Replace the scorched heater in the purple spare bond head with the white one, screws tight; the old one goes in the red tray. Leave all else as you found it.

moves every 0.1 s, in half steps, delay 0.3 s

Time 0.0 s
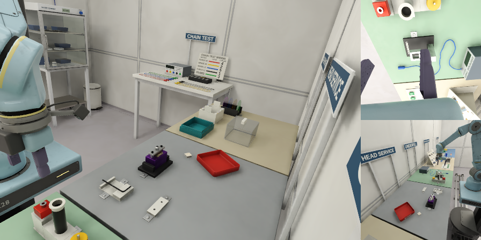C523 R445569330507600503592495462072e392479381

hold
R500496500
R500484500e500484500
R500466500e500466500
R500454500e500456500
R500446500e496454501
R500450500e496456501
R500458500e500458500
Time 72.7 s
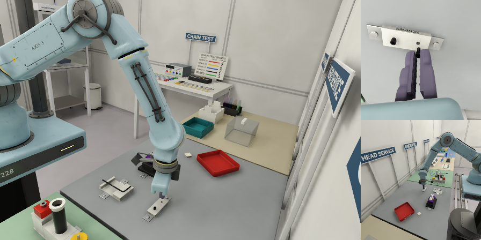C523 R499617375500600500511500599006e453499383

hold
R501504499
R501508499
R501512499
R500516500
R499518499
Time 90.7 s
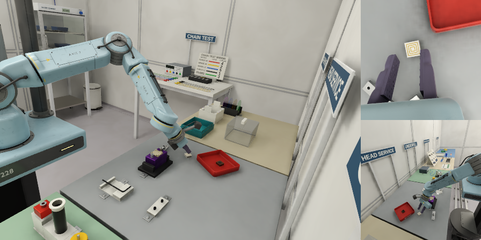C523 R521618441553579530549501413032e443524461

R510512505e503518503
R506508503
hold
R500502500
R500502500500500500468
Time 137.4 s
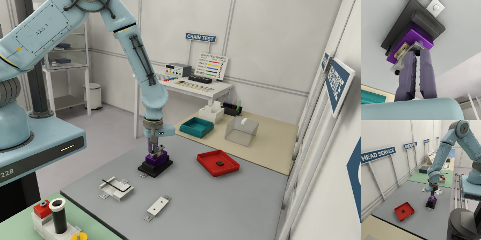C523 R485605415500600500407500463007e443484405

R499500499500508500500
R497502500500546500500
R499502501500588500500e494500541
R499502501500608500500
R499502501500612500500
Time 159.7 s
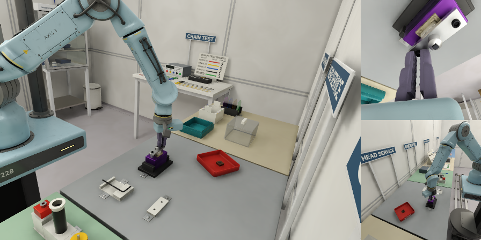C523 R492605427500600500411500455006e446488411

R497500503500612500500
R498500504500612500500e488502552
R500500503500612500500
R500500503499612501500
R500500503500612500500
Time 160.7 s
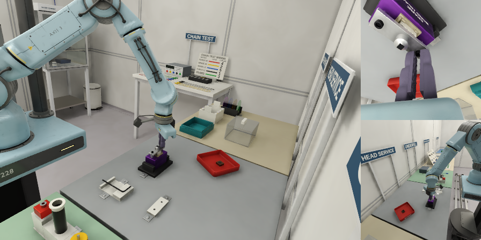C523 R492605428501600500465500594006e441490430

R503500500500610500500
R503500500500610500500
R501500499501610501500e491532552
R501500499501612501500
R501500499500610500500
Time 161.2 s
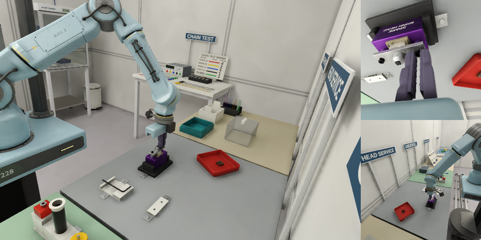C523 R493605428500600500563500577006e438495444

R501500499501610499500
R500500497501610499500
R500500497500610500500
R499500499500610500500e490546542
R499500499500610497500
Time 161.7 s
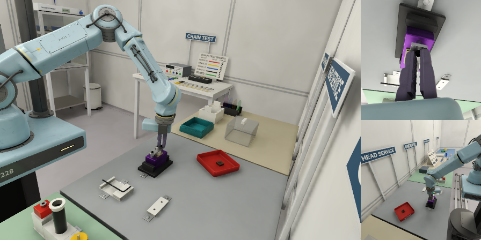C523 R493605427500600500599500485006e436504456

R499500499500610497500
R499500499500612500500
R497500500500610500500e491550532
R497500500500600500500
R497500500499584499500
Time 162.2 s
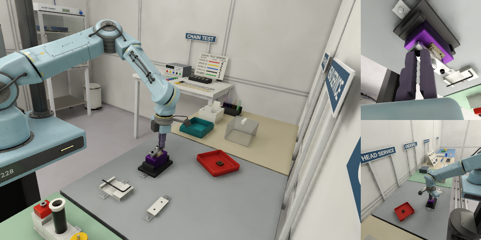C523 R493605426500600500538500407006e433516467

R499500499499556499500
R500500500500524500500
R500500500500506500500
hold
hold
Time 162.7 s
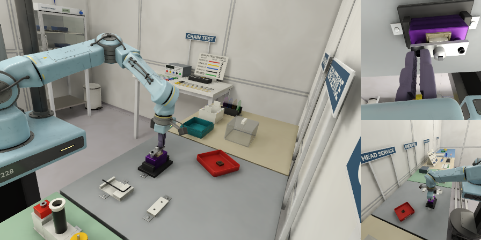C523 R492605427500600500458500409006e431526473

R500500500500500500510
R500500500500500500506
hold
hold
R500498497500484500500
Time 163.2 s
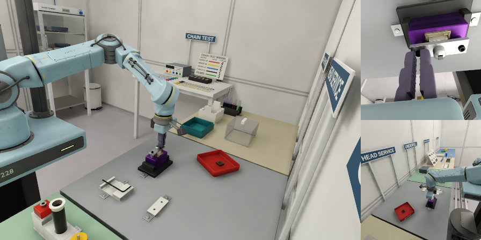C523 R492605427500600500456500410007e431526473

R502492496500458500500
R502488496500430500500e504464483
R504486499500404500500e504452475
R506490500500388500500e507446466
R506494500500384500500e507446464
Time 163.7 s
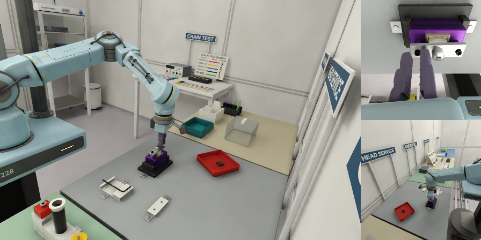C523 R492604426500600500475500403012e432524472

R506498503500382500500
R504500504500382500500
R504500504500384500500
R503498506499384501500
R501498507499382501500e507464461
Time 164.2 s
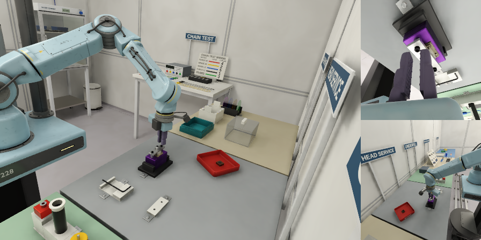C523 R494603426500600500572500430012e433510463

R500500506500382500500
R498500504500384500500
R498500504500384500500
R497500506500384500500
R496500504499384501500e508476458
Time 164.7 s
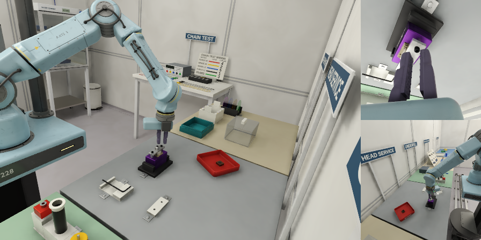C523 R494603428500600500595500532012e436499451

R494500503499384501500
R493500504500384500500
R493498498500384500500
R493500498500384500500
R494500497500384500500e508488455
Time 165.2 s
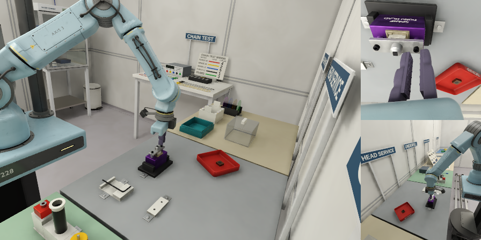C523 R493603429500600500515500599012e439491438

R496500496500384500500
R496500496500384500500
R497500494500384500500
R497500494500384500500
R500500494500382500500
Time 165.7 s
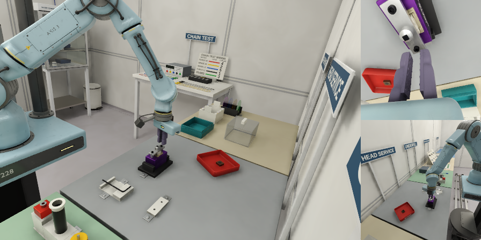C523 R491602429500600500419500559012e441487425

R502502493500384500500e510502458
R502506493500384500500
R502510496500396500500
R503512497500414500500
R503510500500436500500
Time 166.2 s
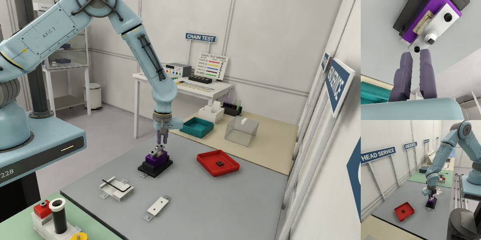C523 R491603427500600500411500455012e444486412

R504506502500460500500
R503504500500478500488
R500502500
hold
hold
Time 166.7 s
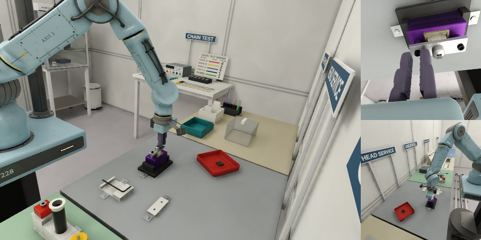C523 R492605427500600500455500411012e447489404

hold
hold
R497500500501526501500
R497500500501570501500
R496500501500600500500
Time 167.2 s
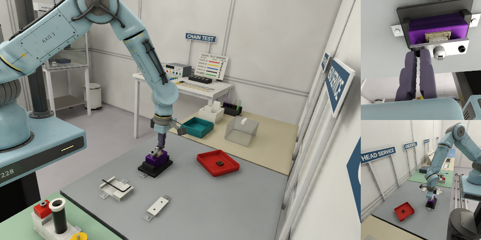C523 R492605427501600500457500410006e447489404

R497500503500612500500e488494552
R497500503500614500500
R497500503499612501500
R498500504499612501500
R498500504500612500500
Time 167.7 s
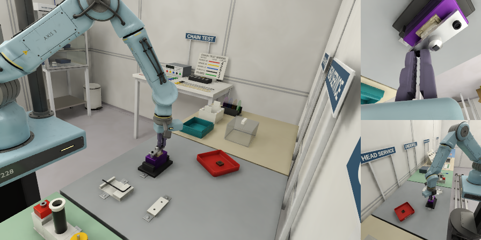C523 R492605427500600501411500454006e446488410

R498500504500612500500
R498500504500612500500
R501500504500614500500e489510556
R501500504501612501500
R501500504501610501500
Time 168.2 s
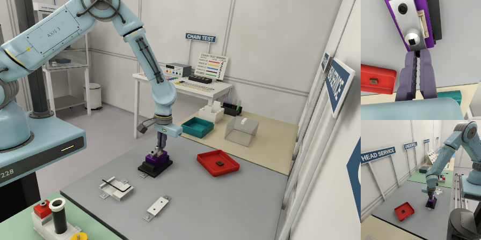C523 R492605428500600500421500561006e443489422

R503500503500612500500
R503500503500612500500
R503500500501612501500e489524556
R503500500501612501500
R503500500500612500500
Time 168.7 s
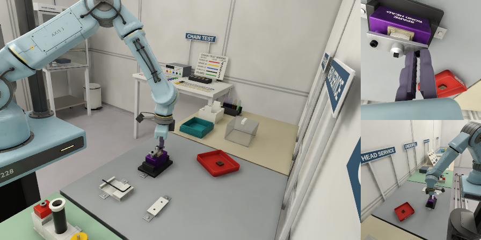C523 R493605428501600500512500599006e440491435

R503500500500610500500
R501500499500610500500
R501500499501610499500
R501500499501610499500e490536545
R500500497501610499500
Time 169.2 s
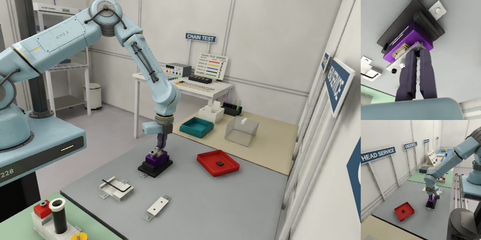C523 R493605428500600500592500539006e438498449

R500500497500610500500
R500500497500612500500
R499500499501610499500e491548541
R499500499501600499500
R499500499499582499500
